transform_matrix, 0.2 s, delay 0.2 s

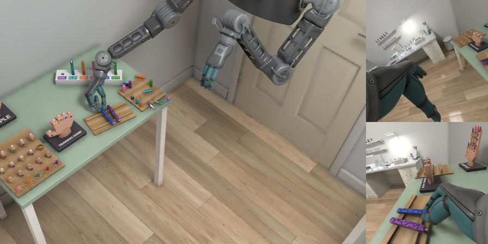R 598 -448 796, 28 63 -72, 92 -40 0, 1, tips 15 34 124, 16 56 125, 7 44 73, -10 40 64. L 459 -3 1138, 0 0 -100, -100 0 0, 96, tips 15 12 123, 21 -106 124, 4 -106 125, -13 -107 122. Base. Camera 1614 468 2301, -58 -29 -76, -51 85 7
right matrix: 0.286 0.916 0.280 0.598 0.662 -0.400 0.634 -0.448 0.693 0.004 -0.721 0.796; gripper: 0.001; thumb: 0.015 0.034 0.124; index: 0.016 0.056 0.125; middle: 0.007 0.044 0.073; ring: -0.010 0.040 0.064
left matrix: 0.000 -1.000 -0.001 0.459 -1.000 0.000 0.000 -0.003 0.000 0.001 -1.000 1.138; gripper: 0.096; thumb: 0.015 0.012 0.123; index: 0.021 -0.106 0.124; middle: 0.004 -0.106 0.125; ring: -0.013 -0.107 0.122
base: 0.000 0.000 0.000

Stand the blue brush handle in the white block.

right matrix: 0.287 0.916 0.279 0.598 0.662 -0.400 0.634 -0.449 0.692 0.003 -0.721 0.839; gripper: 0.000; thumb: 0.017 0.048 0.120; index: 0.018 0.044 0.121; middle: 0.007 0.044 0.069; ring: -0.010 0.040 0.060
left matrix: 0.000 -1.000 -0.001 0.460 -1.000 0.000 0.000 -0.003 0.000 0.001 -1.000 1.138
